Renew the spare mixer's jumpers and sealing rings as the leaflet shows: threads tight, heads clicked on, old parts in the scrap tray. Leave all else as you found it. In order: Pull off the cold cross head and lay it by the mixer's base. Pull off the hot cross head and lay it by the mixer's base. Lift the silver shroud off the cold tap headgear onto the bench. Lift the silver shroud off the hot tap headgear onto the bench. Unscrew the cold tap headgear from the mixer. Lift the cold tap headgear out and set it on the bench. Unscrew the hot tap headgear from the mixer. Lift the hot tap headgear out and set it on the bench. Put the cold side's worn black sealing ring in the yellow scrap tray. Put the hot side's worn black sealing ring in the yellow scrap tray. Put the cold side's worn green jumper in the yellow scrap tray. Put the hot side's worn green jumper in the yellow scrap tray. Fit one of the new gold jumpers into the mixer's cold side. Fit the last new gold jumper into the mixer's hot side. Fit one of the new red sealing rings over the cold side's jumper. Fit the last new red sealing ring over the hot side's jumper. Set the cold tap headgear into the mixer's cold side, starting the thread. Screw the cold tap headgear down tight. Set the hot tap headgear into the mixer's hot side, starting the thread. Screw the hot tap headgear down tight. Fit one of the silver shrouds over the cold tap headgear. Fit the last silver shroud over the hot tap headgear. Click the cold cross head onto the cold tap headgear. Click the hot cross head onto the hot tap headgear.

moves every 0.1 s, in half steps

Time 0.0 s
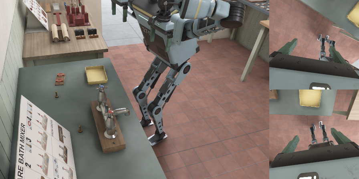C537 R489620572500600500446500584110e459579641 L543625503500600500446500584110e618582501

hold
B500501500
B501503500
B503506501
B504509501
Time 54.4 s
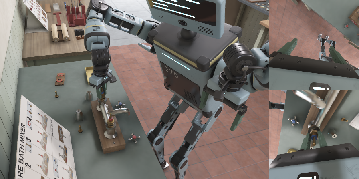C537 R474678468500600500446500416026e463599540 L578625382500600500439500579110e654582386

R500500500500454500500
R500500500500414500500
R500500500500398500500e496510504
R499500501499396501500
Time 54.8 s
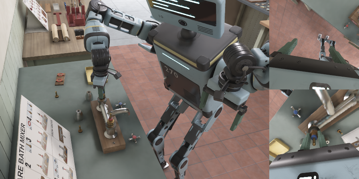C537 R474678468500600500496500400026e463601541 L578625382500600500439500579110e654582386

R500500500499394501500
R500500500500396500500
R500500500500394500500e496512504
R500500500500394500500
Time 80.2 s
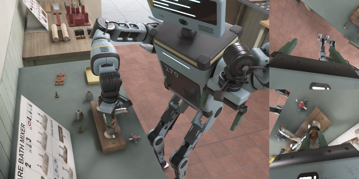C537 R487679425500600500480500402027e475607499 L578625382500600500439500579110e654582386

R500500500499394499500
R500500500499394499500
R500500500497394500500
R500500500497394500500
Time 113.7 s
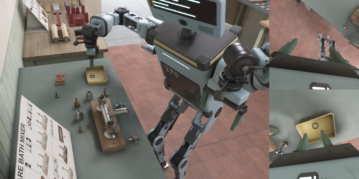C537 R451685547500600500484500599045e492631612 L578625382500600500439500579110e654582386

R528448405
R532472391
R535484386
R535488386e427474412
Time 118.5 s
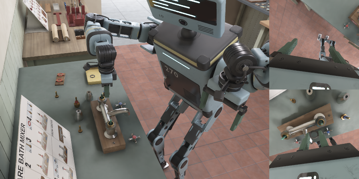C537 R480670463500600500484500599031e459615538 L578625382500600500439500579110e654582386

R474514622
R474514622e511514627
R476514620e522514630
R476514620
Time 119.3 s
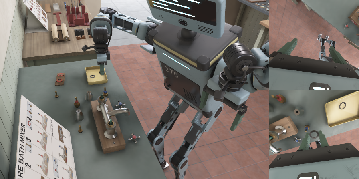C537 R469676517500600500484500599031e474626594 L578625382500600500439500579110e654582386

R476512620
R476516618
R476528612e593526575
R478544602e587528559 Le500504500
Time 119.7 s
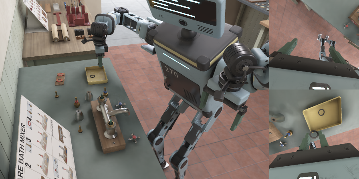C537 R464680543500600500484500599031e494631614 L578625382500600500439500579110e654582386

R486564569
R491578535
R495576512
R499560501
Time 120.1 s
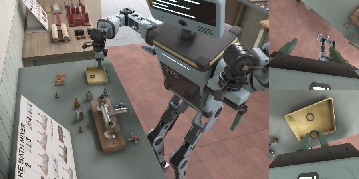C537 R462696553501600500484500599031e502633618 L578625382500600500439500579110e654582386

R500532500499500501500
hold
hold
hold
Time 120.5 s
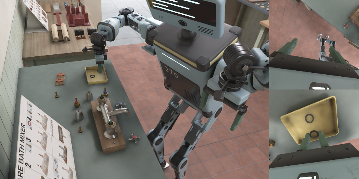C537 R462700553500600500484500599031e502633618 L578625382500600500439500579110e654582386

hold
hold
R500520497
R502538496
R502536496
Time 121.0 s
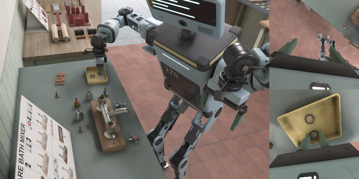C537 R462705553500600500484500599031e501633618 L578625382500600500439500579110e654582386

R500526497
R500514500
hold
hold
R500500500
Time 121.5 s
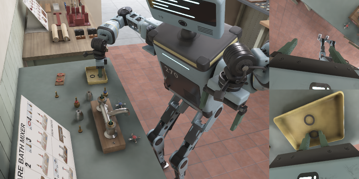C537 R462707553500600500484500599031e500633617 L578625382500600500439500579110e654582386

R500500500500500500515
hold
hold
hold
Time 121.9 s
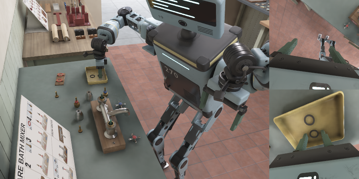C537 R462707553500600500484500599046e500633617 L578625382500600500439500579110e654582386

R500494500500500500495
R500466497e508508503 Le501500499
R501434492500500500495
R505420466500500500495
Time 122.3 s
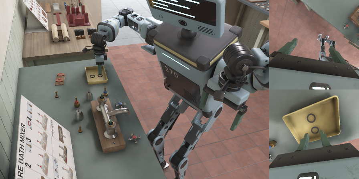C537 R462697551500600500484500599036e501633618 L578625382500600500439500579110e654582386

R511424437501500499495
R512440409501500499495
R515458393500500500495
R517464386500500500495
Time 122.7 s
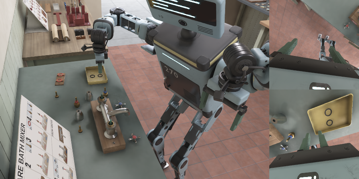C537 R465685530500600500484500599026e486630608 L578625382500600500439500579110e654582386

R516466389500500500496e411466408
R516466389e422464398
R515464388e431466393
R516468389e441472389
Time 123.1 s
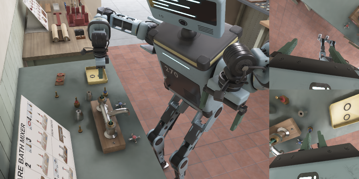C537 R469677505500600501484499599024e468623585 L578625382500600500439500579110e654582386

R516466389e453470387
R516464389e464466387
R516466389
R516476392
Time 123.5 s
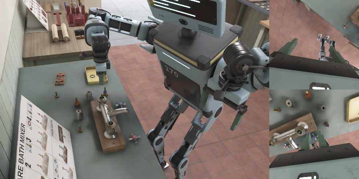C537 R472670481500600500484499599024e460616560 L578625382500600500439500579110e654582386

R513490403
R508518431
R505546463
R501552486e497518487
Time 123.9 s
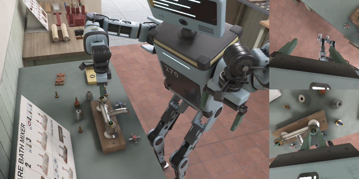C537 R474676468500600500484500599024e458617543 L578625382500600500439500579110e654582386

R500538497499500499495
R500520500
R500506500500500500495
hold
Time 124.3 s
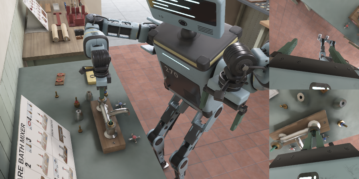C537 R474680468500600500484500599014e458619543 L578625382500600500439500579110e654582386

R500500500499500501496
hold
R499500501500500500497
hold
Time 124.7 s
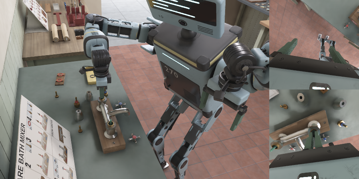C537 R474680468500600500484500599007e458619543 L578625382500600500439500579110e654582386

R500500500
hold
R500500500500500500497
hold
hold
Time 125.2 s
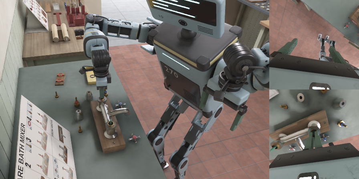C537 R474680468500600500484500599007e458619543 L578625382500600500439500579110e654582386

R500474500
R498450507
R491448535
R483462566
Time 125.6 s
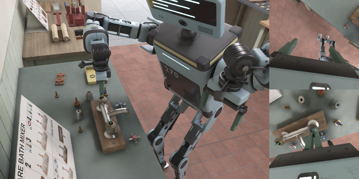C537 R473672471500600500484500599007e459616547 L578625382500600500439500579110e654582386

R473494591e509502594
R468526606e516520609
R468542609e523530610
R470542607
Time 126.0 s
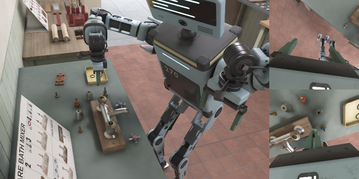C537 R467675493500600500484500599007e462619570 L578625382500600500439500579110e654582386

R470542607
R468542606
R467542607
R468540606
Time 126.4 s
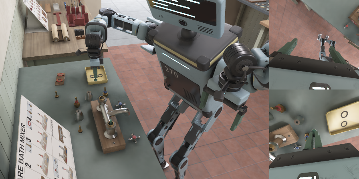C537 R460684516500600500484500599007e473627593 L578625382500600500439500579110e654582386

R473536596
R477532585
R480526568
R484520551
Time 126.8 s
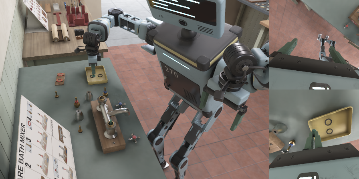C537 R455691535500600500484500599007e485630606 L578625382500600500439500579110e654582386

R491510526
R497504508
hold
hold
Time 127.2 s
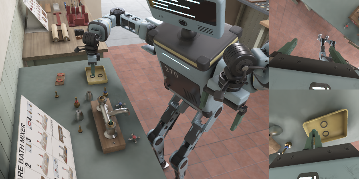C537 R453693539500600500484500599007e487631608 L578625382500600500439500579110e654582386

R496520501
R493540501
R496542501
R499530501
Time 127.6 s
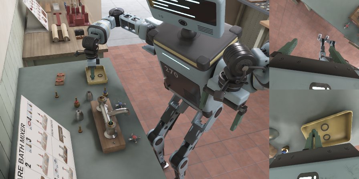C537 R452700539500600500484500599007e486631607 L578625382500600500439500579110e654582386

R500514500
R500504500
hold
hold
R500500500500500500517
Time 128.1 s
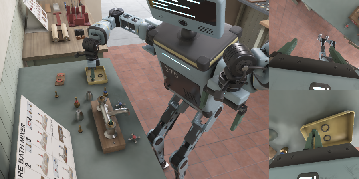C537 R452701539500600500484500599007e486631607 L578625382500600500439500579110e654582386

hold
hold
hold
R500494500
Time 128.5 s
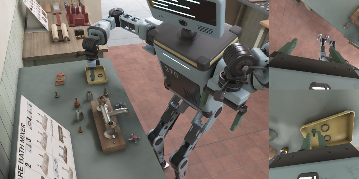C537 R453701539500600500484500599024e486631607 L578625382500600500439500579110e654582386

R500462497
R503432489
R514426455
R526436421
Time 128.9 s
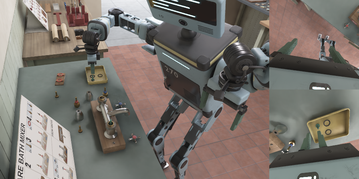C537 R455688533500600500484500599024e484630606 L578625382500600500439500579110e654582386

R532456397e435478432
R533472390e431472417
R534478387e435470408
R537480385
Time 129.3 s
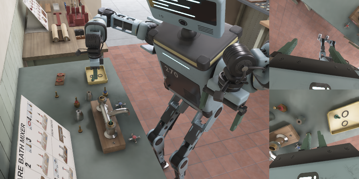C537 R462681508500600501484499599024e470625588 L578625382500600500439500579110e654582386

R537478385
R537480385
R535480386e469472381
R537478385
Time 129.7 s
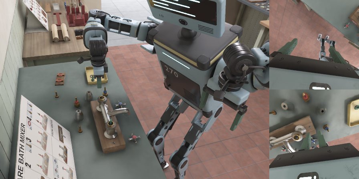C537 R470676483500600500484500599024e460619562 L578625382500600499439500579110e654582386

R535478386
R535482386
R535478386e507482384
R535478386e517480386
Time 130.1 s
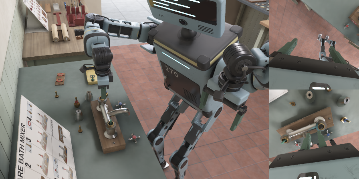C537 R478672457500600501484499599024e459615535 L578625382500600500439500579110e654582386

R535478386e525486390
R537478385e535490386
R533488390e542492393
R530498398
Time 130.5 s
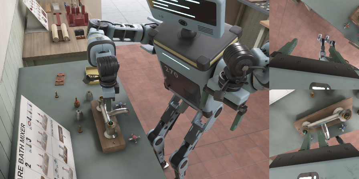C537 R485668432500600501484499599024e467613510 L578625382500600500439500579110e654582386

R521526430
R512552460
R502554485
R499542496500500500495
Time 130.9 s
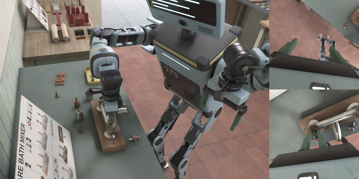C537 R488678424500600500484500599024e472618500 L578625382500600500439500579110e654582386

R497522500
hold
R500500503499500499495
R501500501
